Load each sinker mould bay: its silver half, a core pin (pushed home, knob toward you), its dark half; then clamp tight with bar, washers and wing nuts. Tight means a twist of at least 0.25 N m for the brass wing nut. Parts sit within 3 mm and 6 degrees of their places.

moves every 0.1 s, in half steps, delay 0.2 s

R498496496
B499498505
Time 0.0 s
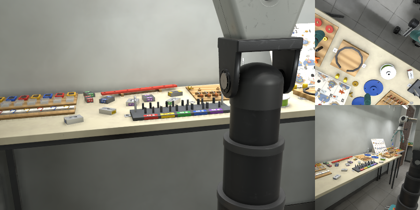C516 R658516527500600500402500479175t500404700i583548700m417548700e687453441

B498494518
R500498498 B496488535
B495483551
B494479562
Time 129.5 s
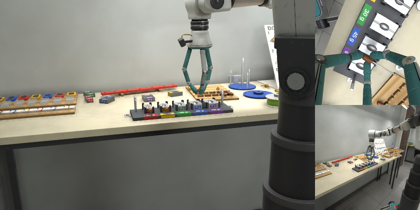C516 R527569525500600500484500599013t500484700i511506701m490505701e617489547

R457542422499498502500
R480538458
hold
hold
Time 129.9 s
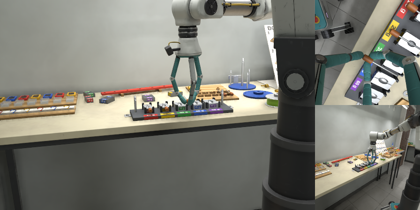C516 R520574513500600500483500598013t500484700i511506701m490505701e605498545

hold
hold
hold
R492498512496494499500
R485498526489490498500
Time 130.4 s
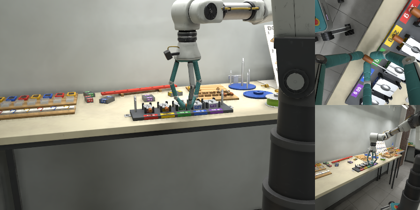C516 R520575512500600500483500598013t500484700i511506701m490505701e605499545

R481498540e501478510
R483498544
R489498538
R493498529
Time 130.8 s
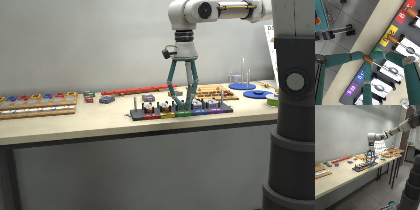C516 R517575518501600495478505598013t500484700i511506701m490505701e605497546

R496500517
R499502509
R499504502
R500506500
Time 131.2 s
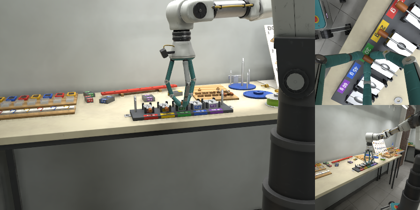C516 R517575521501600495478505597013t500484700i511506701m490505701e605496546

R501508498
R501510498
R501510498
R501510498m506499499
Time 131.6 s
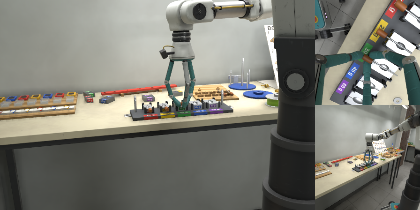C516 R517576521501600495478505598013t500484700i511504701m491504700e605496546

R502510497m505500499
R502512497
Ri496501500m502501500
hold
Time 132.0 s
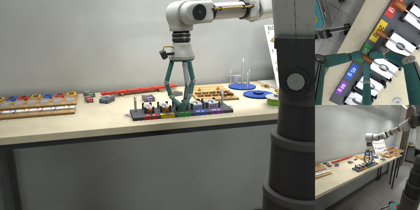C516 R516576521500600496478504598012t500484700i511504700m491503699e605496546

hold
Rt500501500i498501500m501501500
Rt500501500i501500500m501500500
Rt500499500i501501500m499501500
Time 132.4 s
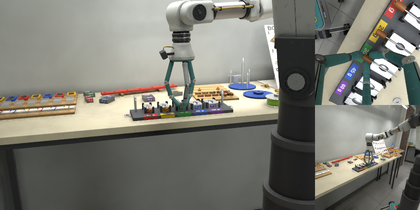C516 R516576521500600496478504598012t500483700i510504700m491503699e605497546

Rt500498499i502501500m498501500
Rt500498500i502502501m497502501
hold
Ri503503501
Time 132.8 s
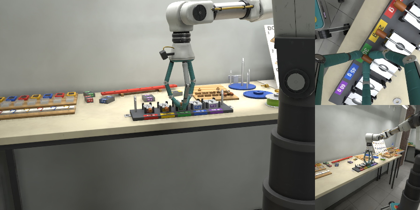C516 R516577521500600496478504598014t500481700i511503699m491502698e605497546

Rt500502500i503503502m496503502
R503506495t500503500i504504502m496504502
R503502495i504504502
R503492495501502498500m495504503
R503480495507506500500i505504503m494504503
R502474497509508501500
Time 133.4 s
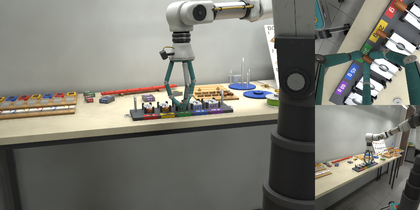C516 R517577521500600496478504598013t500483700i511505699m491503698e605497546

R501478498509506501500
Rm501499499
Ri500500499m500500499
R501496496i499500498m501501499
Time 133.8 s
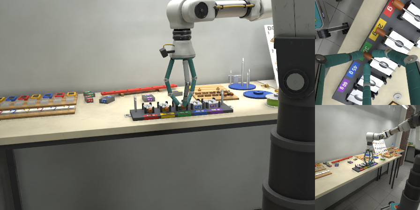C516 R517574521500600499482501598021t500483700i516508702m485507701e605496546

Rt500501499i498500498
hold
R498496506t500506500i494497500m505497500
R494496524t500505500i495497500
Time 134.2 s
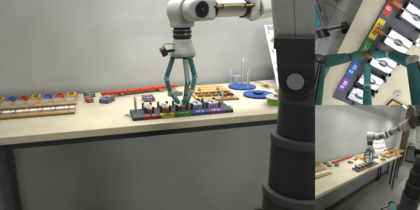C516 R517573521500600500482500598019t500484699i514508700m487507700e605496546

R492498542t500505500i495497500m505497500
R490500553t500505500i495497500m505497500
R491504551t500505500i495497500m505497500
R493508541t500505500i495497500m505497500
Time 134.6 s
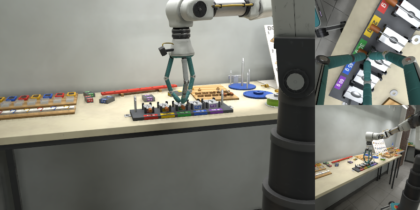C516 R516573526500600500482500598004t500491700i508504700m493504700e605495546

R497510527t500505498i493496497m507497497
R498510513t500510496i487492494m514493494
R499512504t500506498i492496497m508496497
R500514500i493496497
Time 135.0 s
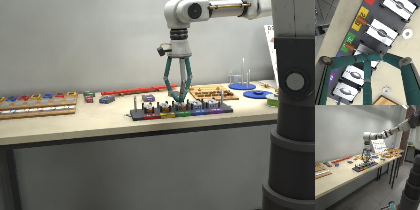C516 R515575532500600500482500598000t500494699i505503700m495503700e605495547

R499516497
R501518498t500512495i483490492m517490492
R501520498t500530486i462478477m538478477
Rt500544474i446468458m554468457
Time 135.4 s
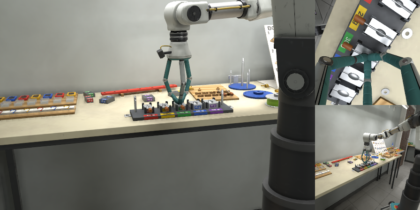C516 R515576532500600500482500598000t500495699i504503700m496503700e605496546

Rt500545472i444467454m557467453
R502518497t500544473m557468454
Rt500542475i444467455
hold
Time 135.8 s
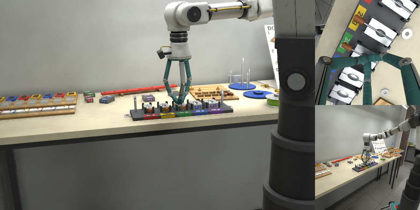C516 R515577532500600500482500598000t500500696i504503699m496503699e605496546

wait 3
R501510498t500539477i446468457m555468456
R501502498t500524487i462478475m538478474
R501492498t500499499i491495494m509495493
R499484494t500485503i510506500m491506500
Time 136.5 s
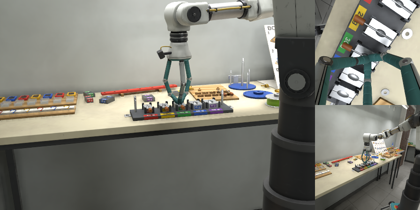C516 R515577532500600500482500598000t500499696i504503699m496503700e605496546

R489474483t500485503i511507501m490507501
R475470465t500489503i509506502e476494504
R453476436i504502501m496502501
R436486415t500500501
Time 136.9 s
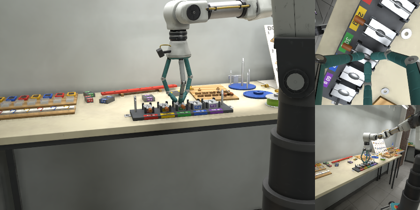C516 R514574531500600500482500598020t500484699i513509699m487509700e603495547

R433494411i500499500
R440496423t500501500m501500500
R462496449i499499500m501499500
Rt500501500i499499500
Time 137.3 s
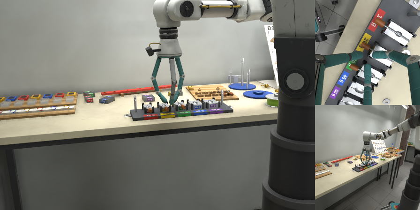C516 R504573519500600500482500598020t500484699i514509700m486509700e591499545

hold
R499498494
hold
hold
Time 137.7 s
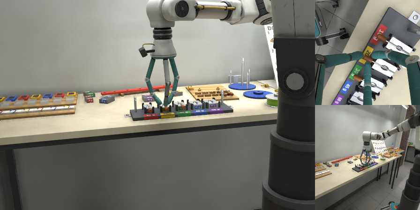C516 R501573516500600500482500598018t500485699i513508700m487508700e588500544

hold
R508508503
R513518509
R515528510
R510532507
R505524503
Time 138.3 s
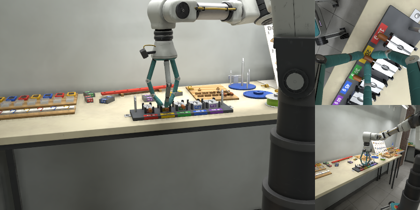C516 R503575517500600500482500598018t500485699i513508700m487508700e590501544

R503514499
R501504498
hold
hold
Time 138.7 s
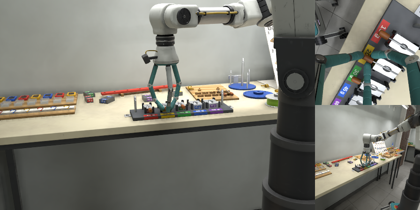C516 R503578517500600500482500598018t500485699i513507700m487507700e591502543

hold
Ri496499501m503499501
Ri496500501
Ri496501501m504500501
Ri495501500m505499500
Ri494501499m506499499
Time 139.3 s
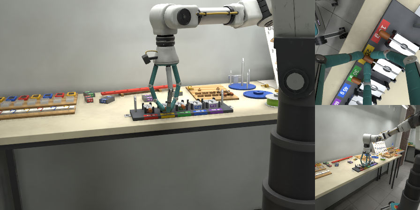C516 R503578517500600500482500598015t500485699i511506701m489506701e591502543

Ri492500498m508498497
Ri491499497m509498497
hold
hold
R501498496i492500498m509499497
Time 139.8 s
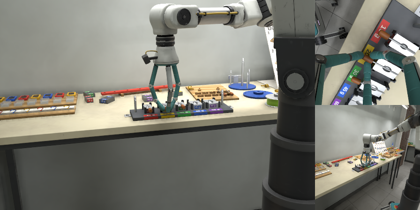C516 R503578517500600500482500598013t500485699i511506701m490506701e591502543

hold
R501498491
R501498491
R501498491
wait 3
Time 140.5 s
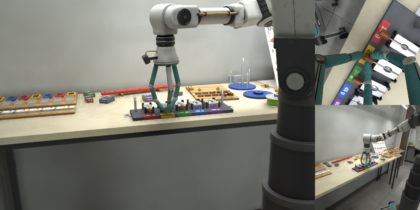C516 R503578517500600500482500598015t500485699i511508701m490507701e591502543

Ri494498498m506498498
Ri498499499m502499499
R502498494t500499500i501500500m499500500
R502496489t500498500i501501500m499501500
R503496478t500497500i501501500m498501500
R505496467t500499500m499501500
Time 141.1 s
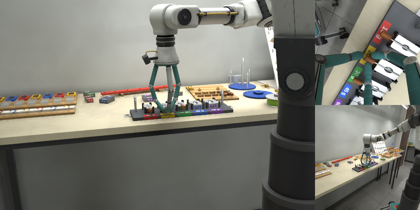C516 R504578516500600500482500598018t500484699i513508701m489508701e591502543

R505498470t500502500
Rt500503500i502501499m497501499
Ri501500499m498500499
Ri500499499m499499499
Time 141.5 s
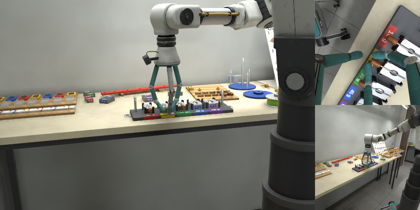C516 R504578512500600500482500598019t500484699i513509701m488509701e590503543

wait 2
Rt500505500i494496499m505497499
hold
Rt500505500m505497500
Rt500505500i496497500m504497500
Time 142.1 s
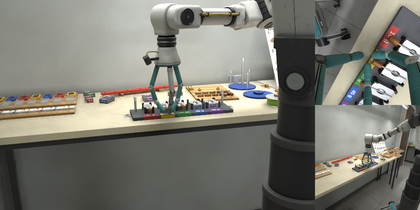C516 R504578512500600500482500598012t500488699i510507700m489507699e590503543

Rt500505500i496497500m504497500
Rt500505500i496498500m504497500
Rt500504500i496498500m504498500
Rt500504498i495497498m504498498
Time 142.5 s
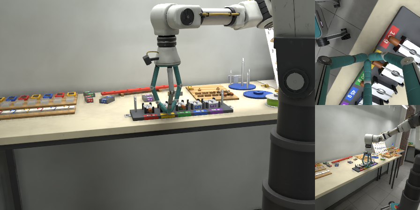C516 R504578512500600500482500598000t500494700i506503700m494504700e590503543

Rt500506498i493495497m507496497
Ri493495497
hold
R500498500
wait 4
R500496500
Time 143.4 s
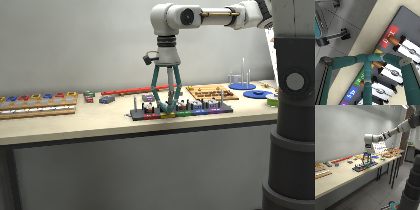C516 R504578512500600500482500598000t500495700i505503700m495503700e590503543

R498496503
R498496506
R498498506
R498498506t500505498i493496497
R497498508
hold
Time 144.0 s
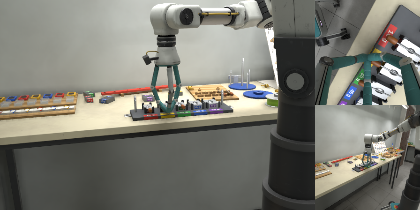C516 R504578513500600500482500598000t500495700i505502700m495503699e590503543

R498498506i494498498
hold
Rt500506498
hold
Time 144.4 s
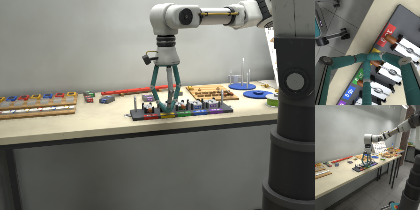C516 R504578514500600500482500598000t500493700i505501700m495501699e590503543

hold
R499498504i494500498m506499498
hold
hold
Rt500506498
hold
Rt500505497
hold
Ri494501498
Rm505500498
hold
hold
R499498504
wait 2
R501496506
Rt500505498i495502498
hold
R499498504
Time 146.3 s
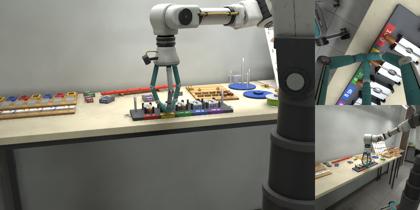C516 R504578514500600500481501598000t500492699i505500699m495500699e591503543

hold
hold
Rm505501499
hold
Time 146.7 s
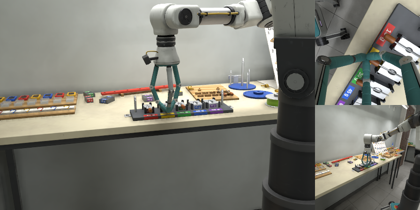C516 R504578514500600499481501598000t500492699i506500699m495500699e591503543

hold
R498498506
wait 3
Ri495503499
hold
Rt500505498
hold
hold
R500496507e504490505
hold
hold
